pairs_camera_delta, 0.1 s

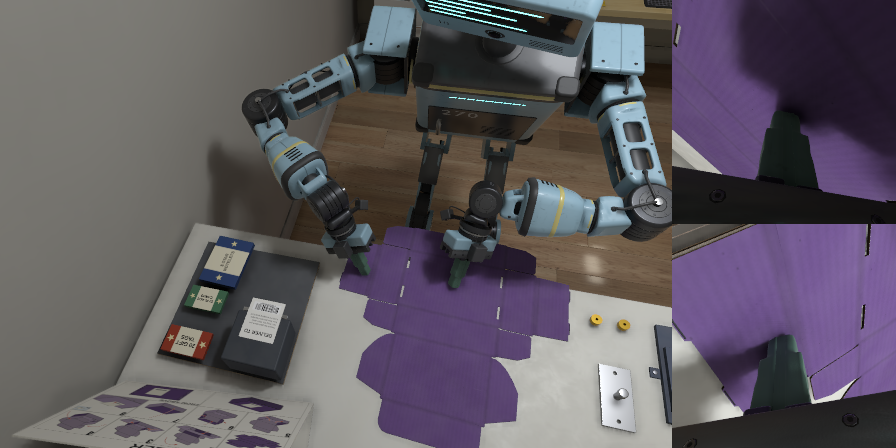R 68 109 1094, 42 76 49, 82 -8 -57, 0. L 275 133 1058, -22 90 38, 92 6 39, 0. Base. Camera 1812, -7 -55 -83

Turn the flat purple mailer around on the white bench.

R: position x=-1 y=+2 z=+6 rotation rx=+0.6 ry=-1.0 rz=-1.2 | L: position x=+0 y=-5 z=+10 rotation rx=+0.4 ry=-0.4 rz=-1.0 | base forward=+0 left=+0 turn_left=+0.0
